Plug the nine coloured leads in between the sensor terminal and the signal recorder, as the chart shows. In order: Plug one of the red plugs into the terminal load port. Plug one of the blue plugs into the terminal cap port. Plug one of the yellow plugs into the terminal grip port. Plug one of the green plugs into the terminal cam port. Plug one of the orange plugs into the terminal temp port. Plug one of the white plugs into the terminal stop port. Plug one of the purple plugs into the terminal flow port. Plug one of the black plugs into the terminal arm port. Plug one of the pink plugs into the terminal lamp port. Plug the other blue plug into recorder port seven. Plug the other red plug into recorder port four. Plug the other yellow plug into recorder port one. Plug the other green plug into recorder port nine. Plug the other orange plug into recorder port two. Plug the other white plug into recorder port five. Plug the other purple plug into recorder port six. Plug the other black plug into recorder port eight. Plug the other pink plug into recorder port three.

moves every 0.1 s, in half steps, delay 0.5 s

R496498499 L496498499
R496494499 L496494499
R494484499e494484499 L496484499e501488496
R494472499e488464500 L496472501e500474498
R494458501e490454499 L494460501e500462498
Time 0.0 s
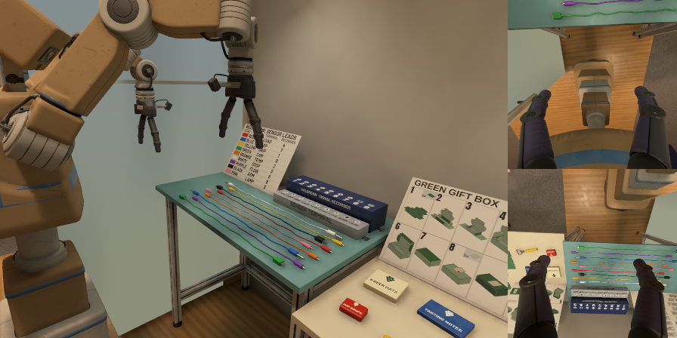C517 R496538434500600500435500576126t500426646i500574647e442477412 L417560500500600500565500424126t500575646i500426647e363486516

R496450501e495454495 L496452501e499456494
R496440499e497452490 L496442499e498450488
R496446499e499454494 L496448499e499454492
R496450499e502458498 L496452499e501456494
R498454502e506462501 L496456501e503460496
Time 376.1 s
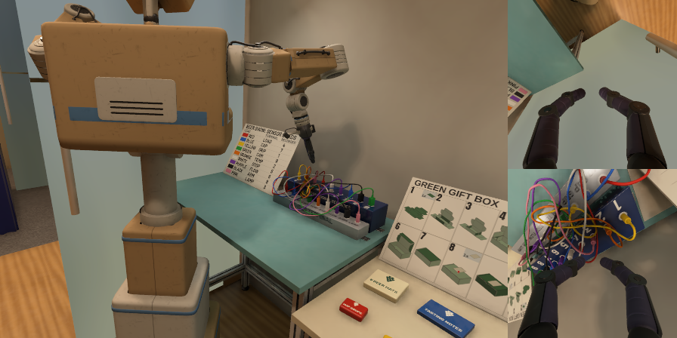C517 R563575546533594502500497600021t500481646i500519647e566484506 L388558550491594533403499476020t500518646i500482647e352462534

R479488479e482478510
Re489490506
hold
hold
hold
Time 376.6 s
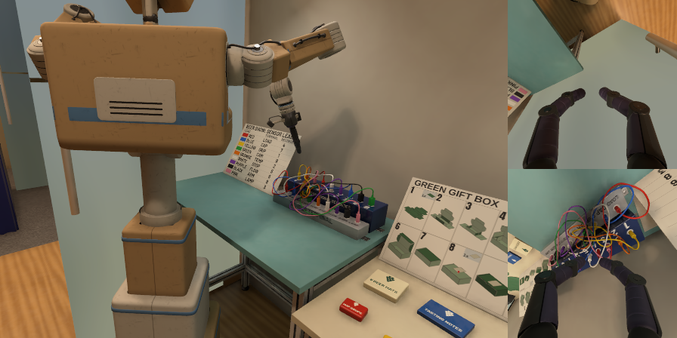C517 R547566532533594502500498600020t500481646i500518647e561471508 L388558550491594533403499476020t500518646i500482647e352462534

hold
hold
hold
hold
hold
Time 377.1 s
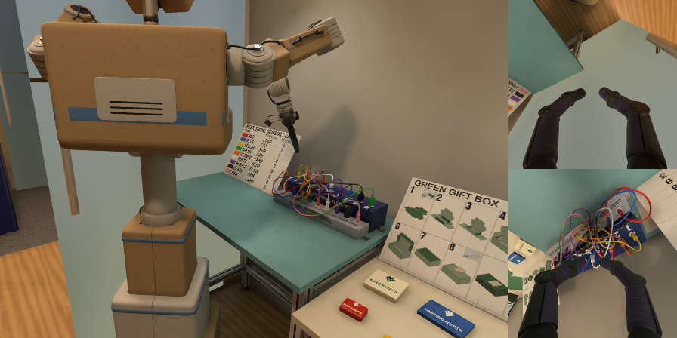C517 R546566531533594501501499600020t500481646i500518647e560470508 L388558550491594533403499476020t500518646i500482647e352462534

hold
hold
hold
hold
hold
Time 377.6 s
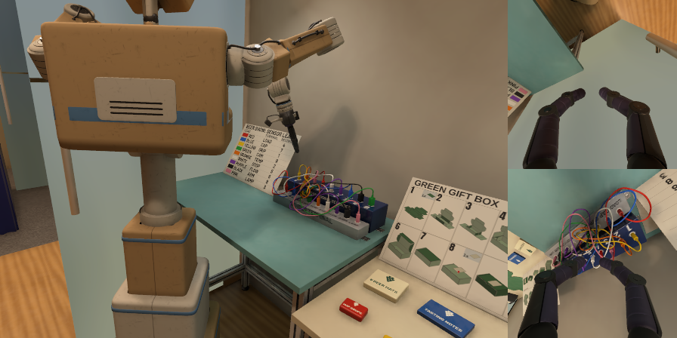C517 R546566531533594501501499600020t500481646i500518647e560470508 L388558550491594533403499476020t500518646i500482647e352462534

done
